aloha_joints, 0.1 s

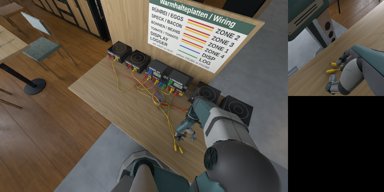R joints -85 44 95 76 -88, 128 372 919, 55 -53 -64, -83 -25 -51, 17, tips 17 25 106, 17 69 108, 6 43 75. Torso joints 646. Base. Head 108 62. Camera -80 235 1579, -15 45 -88, 95 31 0
[-1.476, 0.770, 1.661, 1.319, -1.540, 0.18, 0.017, 0.025, 0.106, 0.017, 0.069, 0.108, 0.006, 0.043, 0.075, 0.646, 0.000, 0.000, 0.000, 1.890, 1.082]

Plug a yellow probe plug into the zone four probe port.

[-1.530, 0.767, 1.708, 1.343, -1.777, 0.18, 0.017, 0.024, 0.106, 0.017, 0.069, 0.108, 0.007, 0.044, 0.075, 0.646, 0.000, 0.000, 0.000, 1.890, 1.082]
